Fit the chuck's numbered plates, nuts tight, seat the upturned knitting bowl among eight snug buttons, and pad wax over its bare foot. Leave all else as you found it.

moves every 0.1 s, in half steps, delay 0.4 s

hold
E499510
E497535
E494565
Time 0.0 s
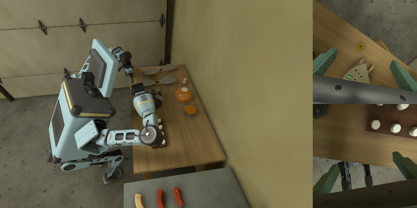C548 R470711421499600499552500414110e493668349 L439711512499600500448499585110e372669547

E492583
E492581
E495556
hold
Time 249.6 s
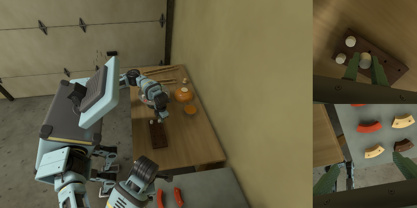C548 R490690298500600500515500401110e445665242 L506720412501600501551500414023e457671473

L509478601
Re500502500 L510492605e467496543
L510500607e467500541
L508500604e468500536
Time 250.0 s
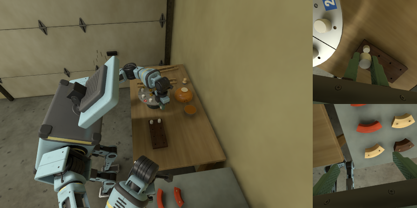C548 R489690298500600500515500401110e445665242 L507704429500600500551500414023e452664481

L508500604500500500500
L508502606
L511504601
L508516592
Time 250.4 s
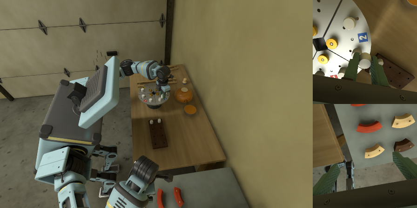C548 R489690298500600500515500401110e445664242 L510701452500600500551500414023e445664491

L504528563
L503536535
L502526512
Le498496502
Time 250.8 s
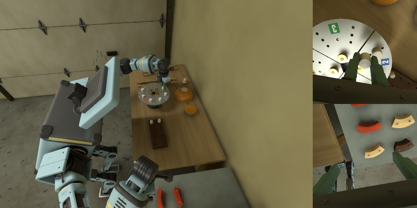C548 R489690298500600500515500401110e445665242 L512702474500600500551500414023e439665496

hold
hold
hold
hold
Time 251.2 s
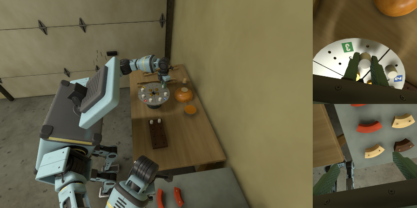C548 R490690299500600500515500401110e445665242 L512708484500600500551500414023e438668498

L500502500
L502506500
L504510501
L502510500
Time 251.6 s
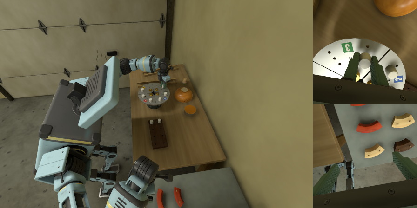C548 R490690298500600500515500401110e445665242 L512708484500600500551500414023e437667498

L500512500
L500512500
L500512500
L500516500
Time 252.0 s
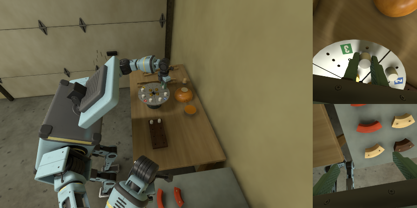C548 R489690298500600500515500401110e445665242 L513709484500600500551500414023e438668498

L500518500
L500520502
L500522502500500502500
L500524502
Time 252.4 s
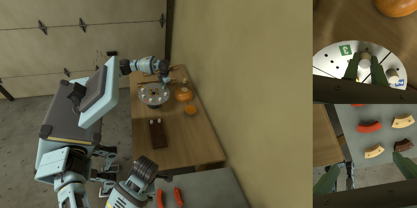C548 R489690298500600500515500401110e445665242 L513711484501600500551500414023e438669498

hold
hold
L500520500
L500510500
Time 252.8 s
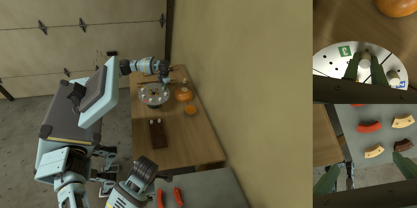C548 R489690298500600500515500401110e445665242 L513712484501600500551500414023e437670499

L500502500
L500498500
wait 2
L500498500500500500515
hold
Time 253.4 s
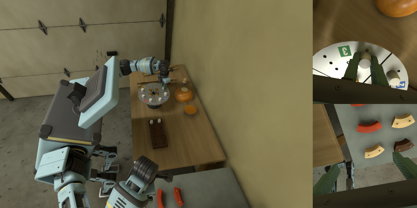C548 R489690298500600500515500401110e445665242 L513712484500600500551500414023e438670498

hold
hold
hold
hold
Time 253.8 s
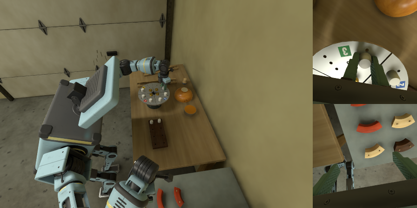C548 R490690298500600500515500401110e445665242 L513712484500600500551500414031e438670498

L498480500
L497460493
L487456466500502500500
L478468436500506500503
Re500502500 L470482418500508500500e498488502
L467496412500508500500e502492498
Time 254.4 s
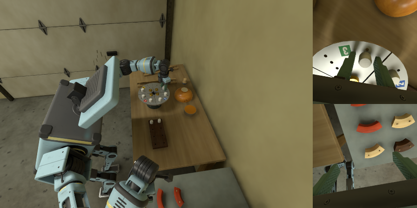C548 R490690299500600500515500401110e445665242 L513710484500600500551500414038e438669498

L465500410500508500500e505496495
L466500406498510500500
L466500406498510502500
L468500408500508502500
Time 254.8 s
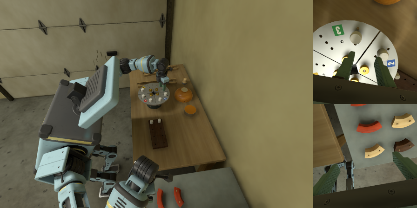C548 R489690298500600500515500401110e445665242 L508703472500600500548500412041e437666498

L466500408500508500500
L466502406500508500500e525490471
L468508408498508502500
L469518412498510502500
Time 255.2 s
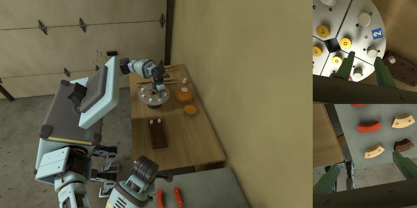C548 R489690298500600500515500401110e445665242 L501703452500600500542500409041e439665496

L475546429500508500500
L480570446500508500500
L489584468500508500500e512534490
L495584483500508500500
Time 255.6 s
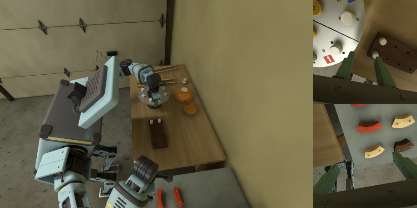C548 R489690298500600500515500401110e445664242 L493704431500600500536500407041e445664490

L497570491
L499552496498504500500
L500526498
L500508500500500500500
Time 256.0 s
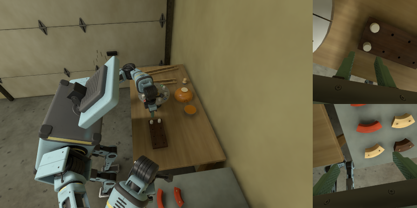C548 R490690298500600500515500401110e445665242 L489717419500600501530501405041e449670486

hold
hold
L498520498
L497542495
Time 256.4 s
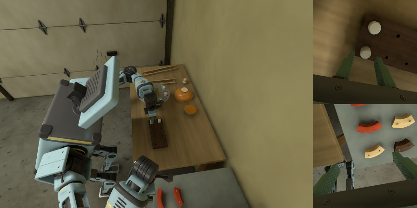C548 R490690298500600500515500401110e445665242 L488729418500600500527500404041e450676486

L497548495500500502500
L500540498
L500522500
hold
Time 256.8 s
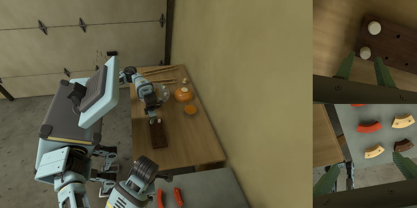C548 R489690298500600500515500401110e445665242 L488730418500600500528500404041e450677485

L500500500
L500500500500500500460
hold
hold
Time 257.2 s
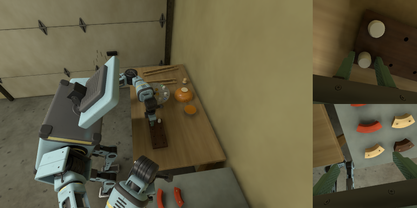C548 R490690298500600500515500401110e445665242 L488739417499600500528500404041e450682485

hold
hold
hold
L500476500
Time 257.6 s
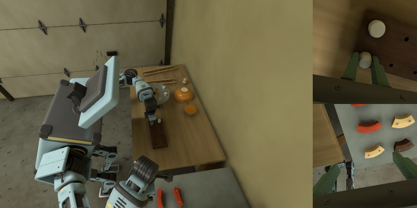C548 R490690298500600500515500401110e445665242 L488739417499600500528500404024e450682485

L500448502e499468504
L501422508e497454506
L498408514e493450509
L497398522
L495400532
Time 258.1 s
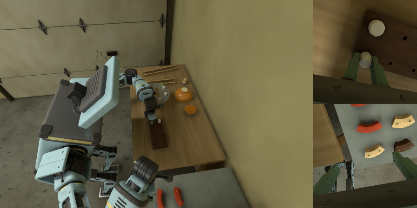C548 R490690298500600500515500401110e445665242 L488735417499600500528500404023e450681485

L494412552
L493428574
L492456592500500500500
L490482602e441498558
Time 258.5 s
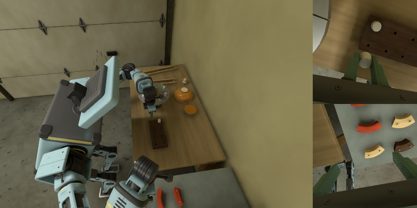C548 R490690298500600500515500401110e445665242 L487715421499600500528500404023e448670487

L488496605e437500555
L487500607
L487502607
L489500608
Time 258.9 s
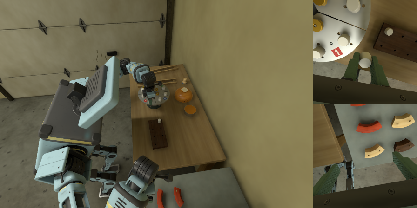C548 R489690298500600500515500401110e445665242 L486702438499600500528500404023e440665495

L490500606
L488502605502500498500e445504528
L488508603e445504526
L489514595e455506519
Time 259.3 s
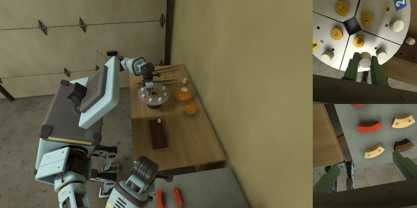C548 R489690298500600500515500401110e445665242 L483702461499600499527500404023e426667507

L494528566
L497536534
L498524512
L500508502
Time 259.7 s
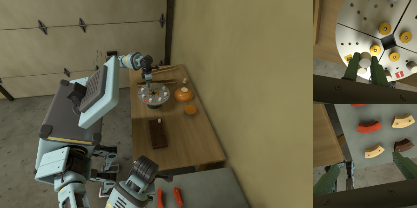C548 R489690298500600500515500401110e445665242 L481703484500600500527500404023e414669514

hold
hold
hold
L500500500
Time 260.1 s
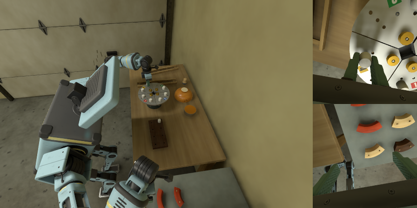C548 R490690298500600500515500401110e445665242 L480708491500600500527500404023e409671516

L500504502
L502508502
L502512502
L500512500
L500512500
L500510500
L500514500
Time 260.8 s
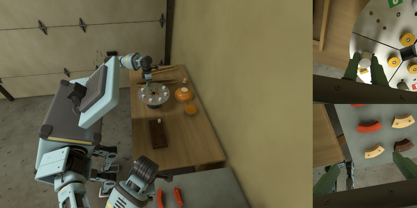C548 R489690298500600500515500401110e445665242 L480709491500600500527500404023e409671516

L500518500
L500520500
L500522500
L500520500
